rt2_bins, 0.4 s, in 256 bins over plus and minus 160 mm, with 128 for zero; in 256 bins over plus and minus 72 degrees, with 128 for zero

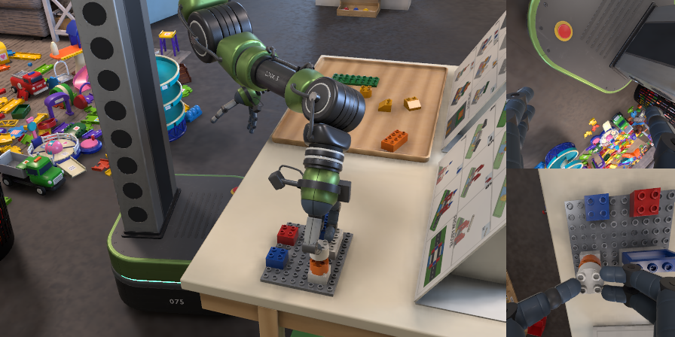R 474 -779 823, -2 -4 -100, 21 98 -4, 20, tips 0 -19 129, 12 18 130, -12 18 130. L 142 211 487, -50 -10 -86, -74 -47 48, 126, tips 0 75 145, 12 -74 147, -12 -74 147. Base. Camera 505 -1519 1478, -14 82 -56, 99 13 -6

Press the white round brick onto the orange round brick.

0 129 127 123 128 126 127 246 128 128 128 128 128 128 128 128 128 128 128 128 128 128 128 0 128 128 128 128 128 128 128 128 128 128 128 128
